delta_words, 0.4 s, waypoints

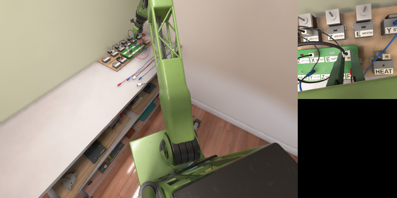R -138 547 1095, -35 92 17, 43 0 90, 17. Base. Head -20 55. Camera 632, 0 82 57, 100 0 0

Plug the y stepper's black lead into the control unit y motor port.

R left 1 down 22 tipaway 3 cw 8 tipleft 6 close 17 B500500500 E500500
